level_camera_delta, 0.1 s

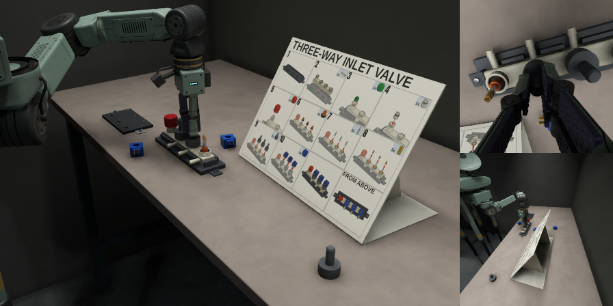R -100 460 1096, 0 100 0, -31 0 95, 12. Base. Camera 1391, -1 44 90, 100 2 0

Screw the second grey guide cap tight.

R500501500500553500488 B500500500
